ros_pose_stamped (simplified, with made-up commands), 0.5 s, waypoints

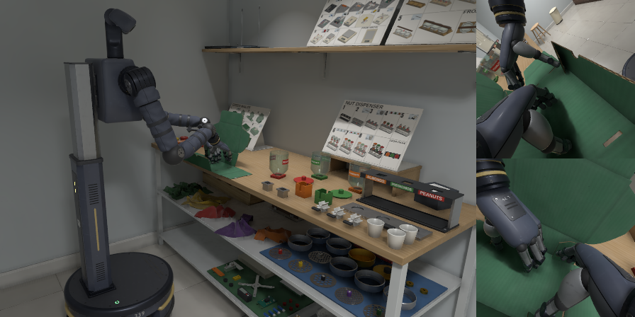R 549 -65 824, -1 28 -96, 100 3 0, 96, tips 17 -15 122, 21 106 124, 4 106 125, -13 107 122, -27 101 104. L 560 37 797, 2 -1 -100, 12 99 0, 74, tips 14 -1 124, 21 -90 125, 4 -91 125, -12 -92 122, -27 -94 108. Base. Camera -497 -1687 1354, 57 78 -26, 81 -58 2
right_pose: {position: {x: 0.5490, y: -0.0649, z: 0.8239}, orientation: {x: -0.688, y: -0.712, z: -0.099, w: 0.100}}
right_gripper: {position: 0.0960}
right_thumb: {thumb_x: 0.0166, thumb_y: -0.0147, thumb_z: 0.1222}
right_index: {index_x: 0.0214, index_y: 0.1058, index_z: 0.1241}
right_middle: {middle_x: 0.0038, middle_y: 0.1058, middle_z: 0.1255}
right_ring: {ring_x: -0.0128, ring_y: 0.1067, ring_z: 0.1217}
right_little: {little_x: -0.0274, little_y: 0.1012, little_z: 0.1039}
left_pose: {position: {x: 0.5602, y: 0.0367, z: 0.7967}, orientation: {x: 0.059, y: 0.998, z: -0.003, w: 0.008}}
left_gripper: {position: 0.0741}
left_thumb: {thumb_x: 0.0144, thumb_y: -0.0015, thumb_z: 0.1245}
left_index: {index_x: 0.0209, index_y: -0.0901, index_z: 0.1252}
left_middle: {middle_x: 0.0041, middle_y: -0.0910, middle_z: 0.1247}
left_ring: {ring_x: -0.0122, ring_y: -0.0923, ring_z: 0.1219}
left_little: {little_x: -0.0275, little_y: -0.0937, little_z: 0.1075}
base: {forward: 0.0000, left: 0.0000, turn_left: 0.000}

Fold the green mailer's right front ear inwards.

right_pose: {position: {x: 0.5513, y: -0.0853, z: 0.8216}, orientation: {x: -0.688, y: -0.712, z: -0.098, w: 0.100}}
right_thumb: {thumb_x: 0.0147, thumb_y: -0.0118, thumb_z: 0.1226}
right_index: {index_x: 0.0215, index_y: 0.1101, index_z: 0.1220}
right_middle: {middle_x: 0.0038, middle_y: 0.1060, middle_z: 0.1255}
right_ring: {ring_x: -0.0127, ring_y: 0.1061, ring_z: 0.1216}
right_little: {little_x: -0.0276, little_y: 0.1047, little_z: 0.1018}
left_pose: {position: {x: 0.5581, y: 0.0388, z: 0.7861}, orientation: {x: 0.059, y: 0.998, z: 0.000, w: 0.004}}
left_gripper: {position: 0.0728}
left_thumb: {thumb_x: 0.0146, thumb_y: -0.0034, thumb_z: 0.1240}
left_index: {index_x: 0.0212, index_y: -0.0908, index_z: 0.1253}
left_middle: {middle_x: 0.0041, middle_y: -0.0910, middle_z: 0.1251}
left_ring: {ring_x: -0.0123, ring_y: -0.0921, ring_z: 0.1219}
left_little: {little_x: -0.0274, little_y: -0.0941, little_z: 0.1078}
base: {forward: 0.0000, left: 0.0000, turn_left: -0.001}
